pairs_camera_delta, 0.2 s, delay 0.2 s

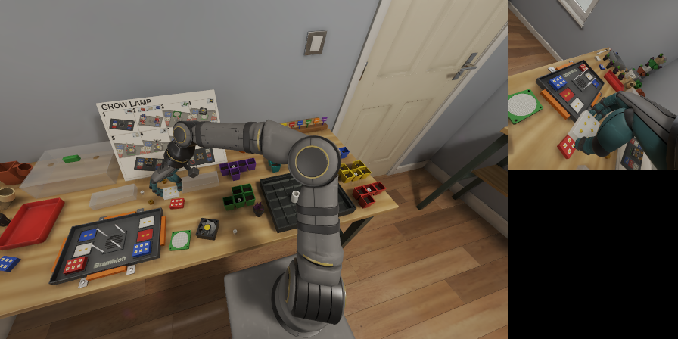R -262 66 588, 0 67 74, -96 20 -18, 40, tips 13 14 104, 18 66 105, 3 66 105. Base. Camera 604, 0 -67 -74

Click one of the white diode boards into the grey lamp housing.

position x=-90 y=+40 z=-16 rotation rx=+0.6 ry=+0.0 rz=+0.7 grip=-15 thumb thumb_x=+4 thumb_y=+39 thumb_z=-15 index index_x=-1 index_y=-28 index_z=-8 middle middle_x=+0 middle_y=-15 middle_z=-4 | base forward=+0 left=+0 turn_left=+0.0
